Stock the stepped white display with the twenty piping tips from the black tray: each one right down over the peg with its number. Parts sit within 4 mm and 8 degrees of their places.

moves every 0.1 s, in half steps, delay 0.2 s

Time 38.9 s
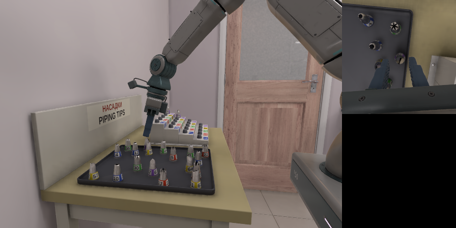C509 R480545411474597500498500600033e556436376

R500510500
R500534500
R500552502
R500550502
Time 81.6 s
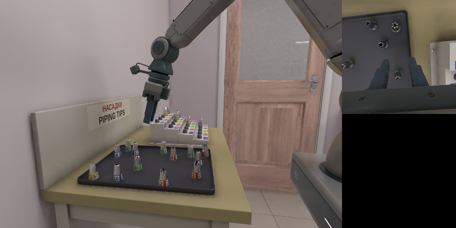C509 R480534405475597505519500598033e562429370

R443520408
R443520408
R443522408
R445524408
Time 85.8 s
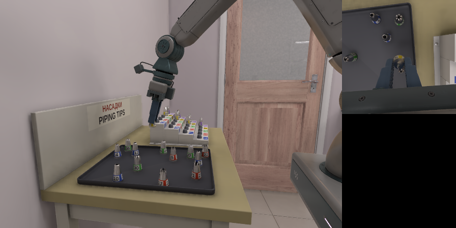C509 R487533406474597505519500598018e565427367

R567500593
R567502593
R569504591
R569508591
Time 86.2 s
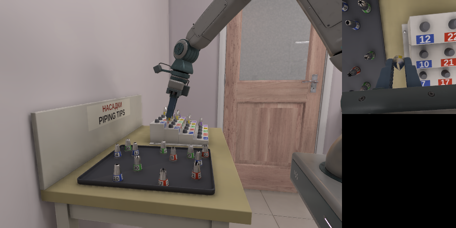C509 R499532423474597505519500598018e572427374

R569512591
R567516591
R567522591
R565526589
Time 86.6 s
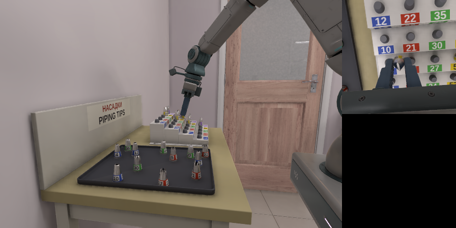C509 R515534444475597505519500598018e576429382

R565532587
R563540585
R557540574
R544536556
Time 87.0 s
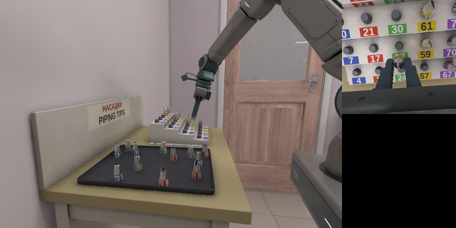C509 R529539462475597505519500598018e580434393

R526524534
R510512514
R502502504
hold
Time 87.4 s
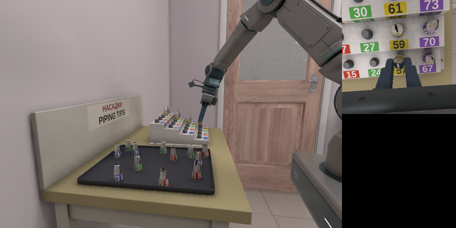C509 R537546472475597505519500598018e583440403

hold
R500512500
R500522500
R500528500
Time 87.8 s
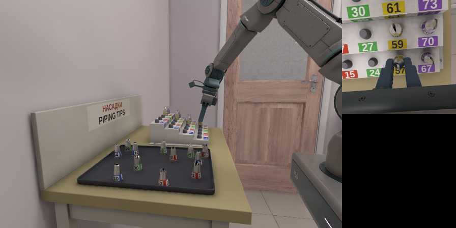C509 R537546472475597505519500598018e583440403

R500522500
R500512498
hold
hold
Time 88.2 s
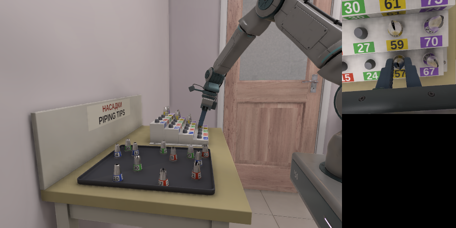C509 R537551472475597505519500598018e582442405

R500502500500500502515
hold
R500502502500500500500
R500500500
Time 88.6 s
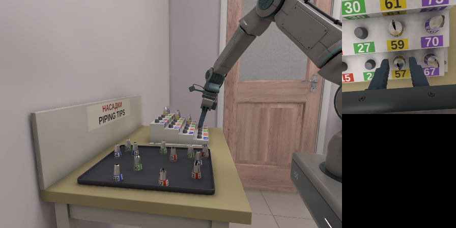C509 R537551472474597505519500598033e582442405

R500496500
R502476500
R498452498
R482432486
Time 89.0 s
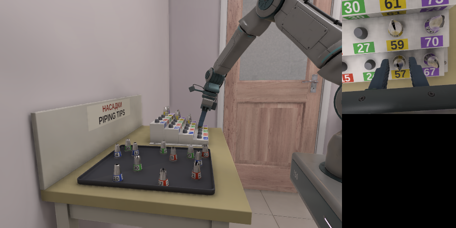C509 R537551472475597505519500598033e582442405

R464428470
R442440452
R427456439
R419472431
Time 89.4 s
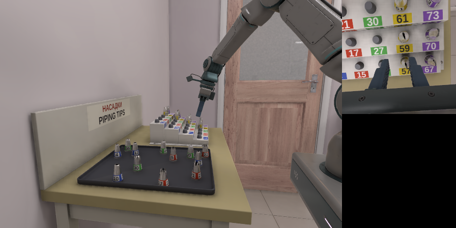C509 R532538468475597505519500598033e582437399

R417478431
R417484429
R417488429
R417492429
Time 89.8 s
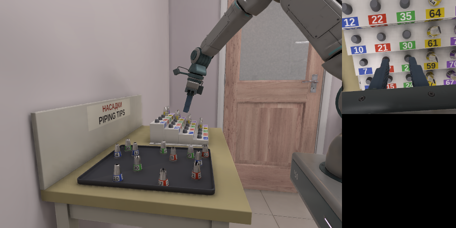C509 R516532455475597505519500598033e577433390

R417494431
R415500431
R415506431
R417514431
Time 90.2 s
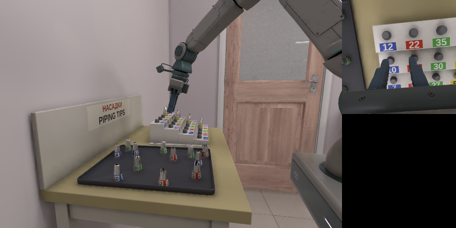C509 R499530441475597505519500598033e570432384

R419518431
R419526431
R421532433
R425542437
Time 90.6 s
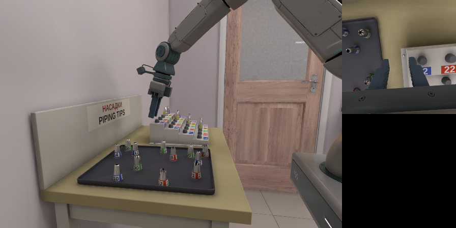C509 R484533428475597505519500598033e561434379

R428546441
R442544452
R460536466
R480520484
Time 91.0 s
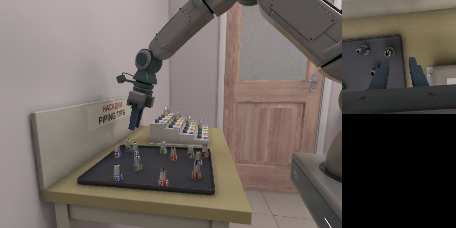C509 R468540415474597505519500598033e550439376

hold
hold
hold
hold
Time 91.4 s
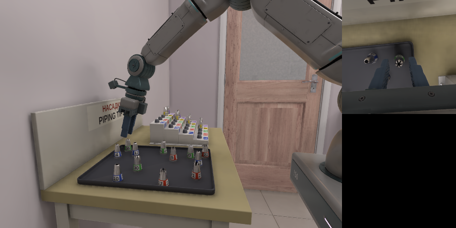C509 R462545411474596505519500598033e545443375

R502504500
R504510498
R506512498
R504514498
R502524498
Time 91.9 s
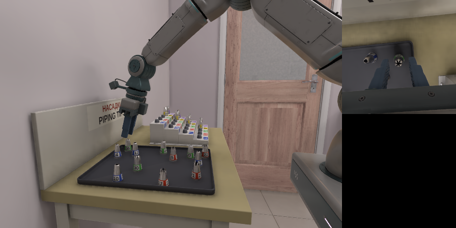C509 R463546411474596505519500598033e545443375

R502538498
R500540498
R500532500
R500518500
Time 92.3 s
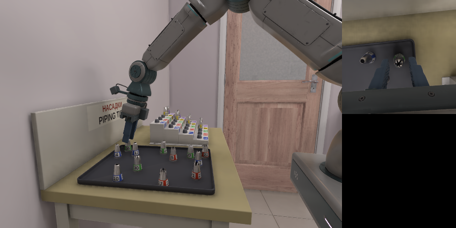C509 R463551410474596505519500598033e544444376

hold
hold
hold
R500500500500500500482
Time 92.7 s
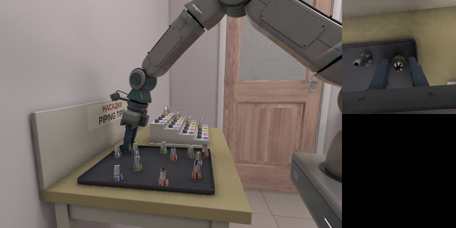C509 R463556410474596505519500598033e542446377

hold
hold
hold
hold
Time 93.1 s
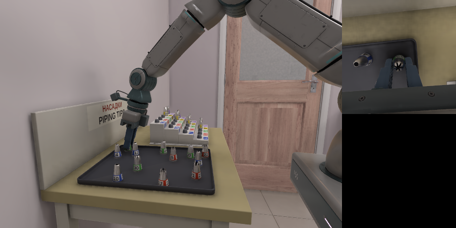C509 R463556410474596505519500598020e542446377

hold
R500488500
R500466500
R506442514
R520428536
R532428558
R537436572
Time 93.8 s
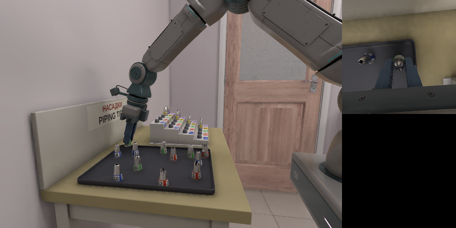C509 R464549411474596505519500598020e545444376

R539448580
R543456586
R545462590
R547468590
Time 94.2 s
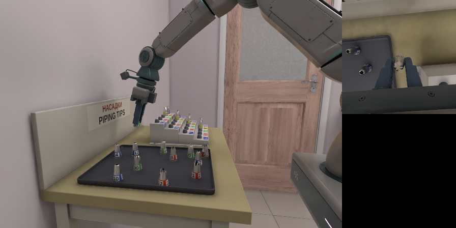C509 R471536424474596505519500598020e552440380

R547478592
R547484594
R547492594
R547502594
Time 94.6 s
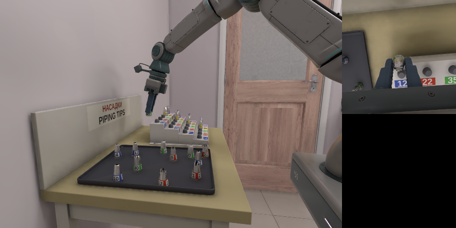C509 R480530443474597505519500598020e558440387

R541510582
R533518564
R520516538
R508508516
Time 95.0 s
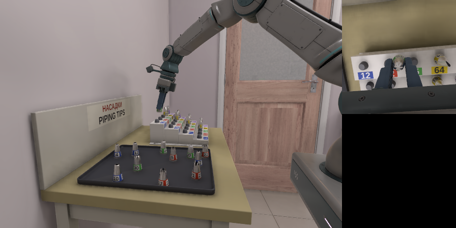C509 R490530462475597505519500598020e561445397

hold
hold
hold
hold
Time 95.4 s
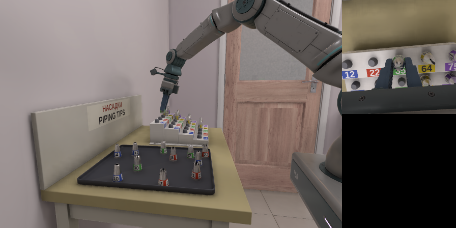C509 R492532467474597505519500598020e562447400

R500514500
R500526502
R500530502
R500522500
R500512498
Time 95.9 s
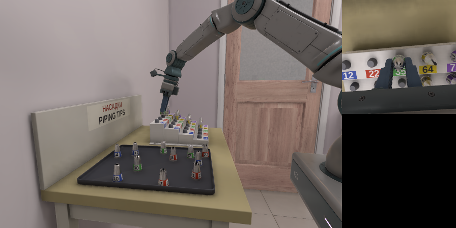C509 R492534467475597505519500598020e561448401

hold
R500504500
hold
R500500500
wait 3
R500500500500500500513
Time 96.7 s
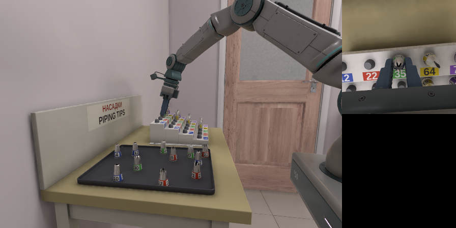C509 R492537467474597505519500598020e561449401

hold
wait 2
R500498500
R500482500
R500460498
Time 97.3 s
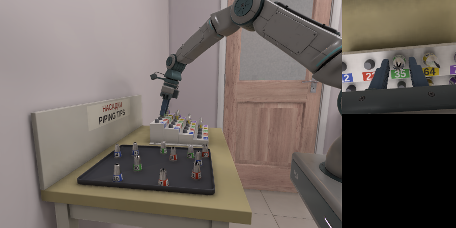C509 R492537467474597505519500598033e561449401

R498438484
R494426464
R489444434
R487472410
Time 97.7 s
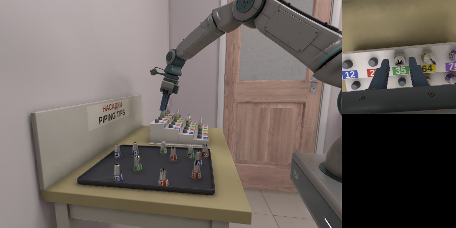C509 R492530466474597505519500598033e562446399

R483498394
R483508392
R483516392
R485520394
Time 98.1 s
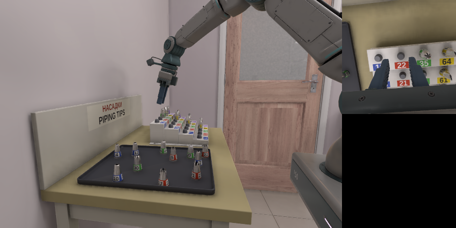C509 R490523449474596505519500598033e564437388

R485522394
R485524394
R485528394
R485530396
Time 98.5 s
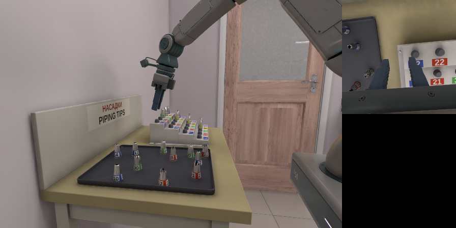C509 R486526427474596505519500598033e565431377

R485530398
R483530398
R485534396
R485536396
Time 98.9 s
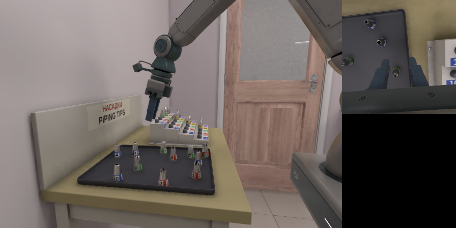C509 R483532406474596505519500598033e564428368

R485536398500500498500
R485536402
R487534418
R491530438
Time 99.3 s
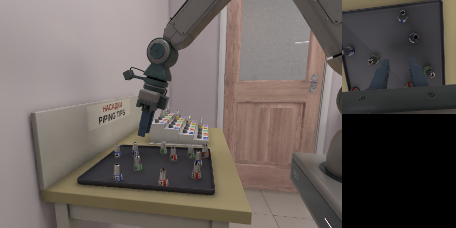C509 R480539385474596505519500598033e560428360

R496518468
R498506488
hold
R500500500
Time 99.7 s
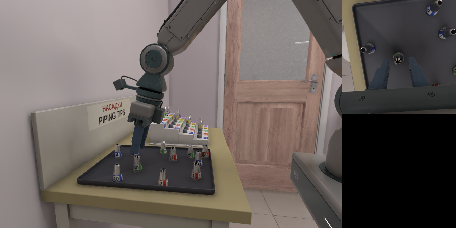C509 R477545372475597505519500598033e556429355

R500502500
R500522500
R500546502
R498554502
R498542502
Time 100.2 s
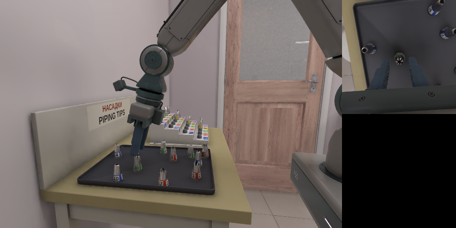C509 R477547371475597505519500598033e555430355

R502522500
R502510500
R500502500
hold
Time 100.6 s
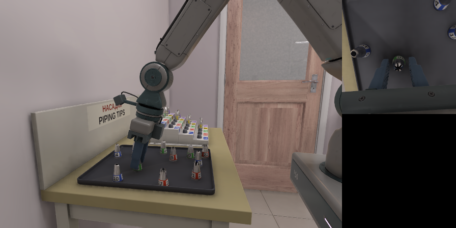C509 R477555372475597505519500598033e550433356

hold
hold
R500500500500500500483
hold
hold
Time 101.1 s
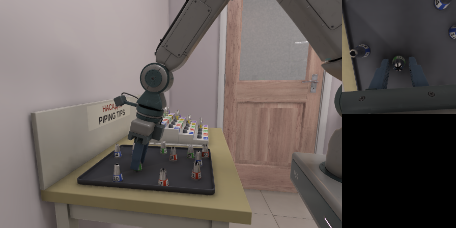C509 R477556372475597505519500598033e550433356

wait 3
R500490500
R500468502
R506448516
R518440550
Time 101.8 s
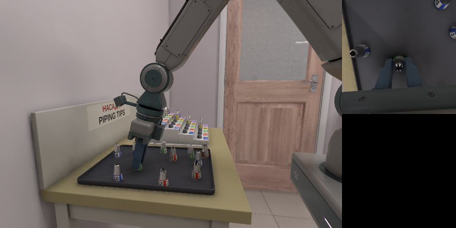C509 R477555372475597505519500598020e550433356

R527442582
R531450600
R531456604
R531462606
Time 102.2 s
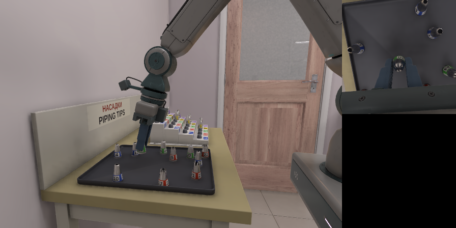C509 R480544380475597505519500598020e558429359

R533466606
R533470606
R533474608
R533478610500500502500
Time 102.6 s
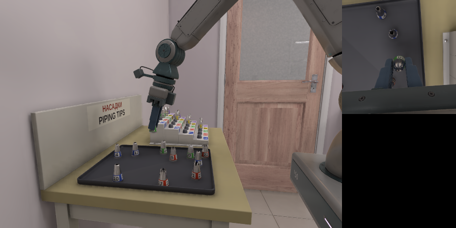C509 R487536402475597505519500598020e565427367

R533484610
R533488610
R533494610
R533500610
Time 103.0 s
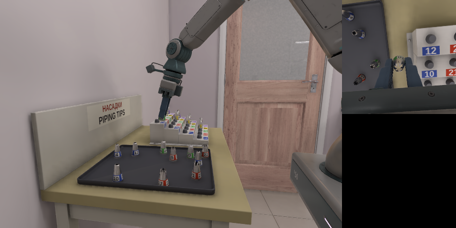C509 R494531424474596505519500598020e569429376

R535508610
R535518608
R531526600
R523528578
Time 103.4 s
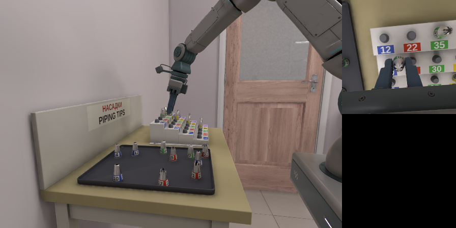C509 R501531447474597505519500598020e570434387

R516522550
R506510522
R502502506
hold
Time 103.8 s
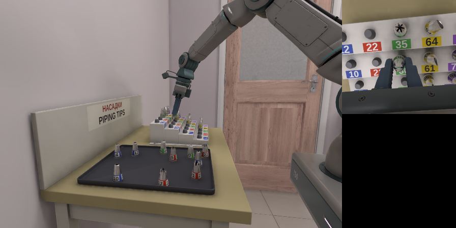C509 R506536463474597505519500598020e570441398

hold
R500514500
R500526500
R500530500
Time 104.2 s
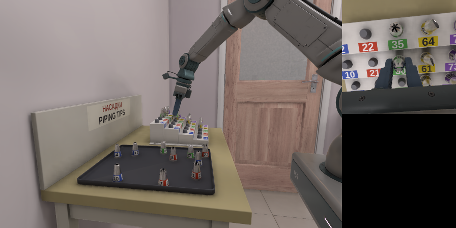C509 R506537464474597505519500598020e570441398

R500522500
R500512498
hold
R500502500
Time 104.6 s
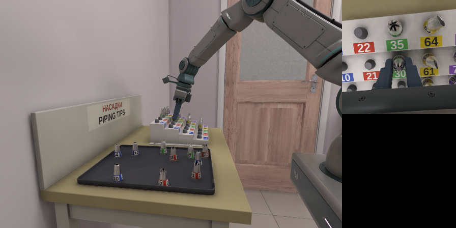C509 R506542464474597505519500598020e569443400

hold
R500502500500500500513
hold
hold
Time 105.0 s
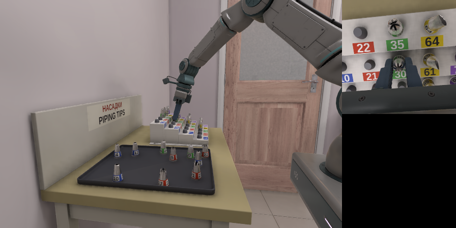C509 R506542464474597505519500598021e569443400

hold
R500496500
R500476500
R500454498
R502434486
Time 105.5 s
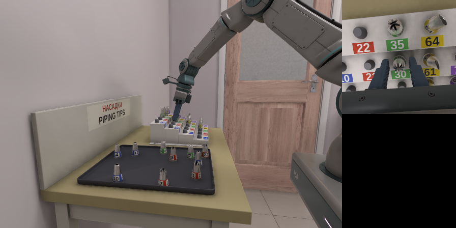C509 R506542464474597505519500598033e569443400

R504432468
R509458436
R513492408
R513514394
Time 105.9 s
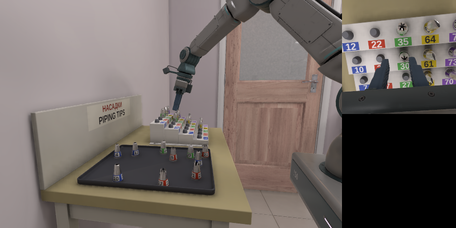C509 R507529460474596505519500598033e571438395

R513518392
R513520394
R515522394
R515524396
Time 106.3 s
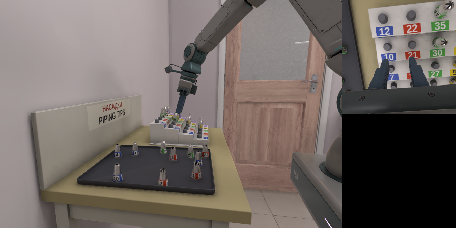C509 R509532439474596505519500598033e576429383

R515526396
R513526396
R513528396
R513530398
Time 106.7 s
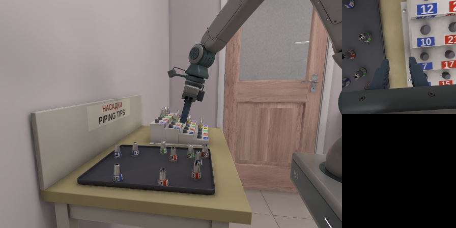C509 R512537417474596505519500598033e579424372

R513532402500500498500
R511530420
R508524442
R504516472
